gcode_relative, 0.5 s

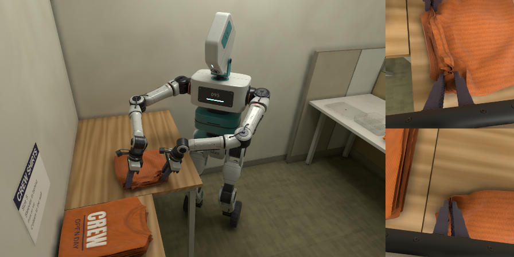R 618 -312 812, 21 -22 -95, -80 -60 -3, 6. L 486 -176 803, 4 -44 -90, -77 -58 26, 22. Base. Camera 1445 337 1771, -80 -29 -52, -35 94 2

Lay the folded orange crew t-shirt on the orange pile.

T1 G91 G1 X0.0 Y0.0 Z0.0 A0.0 B0.0 C0.0 S6.0
T2 G91 G1 X-3.6 Y-3.4 Z0.4 A-4.1 B5.3 C0.0 S12.3
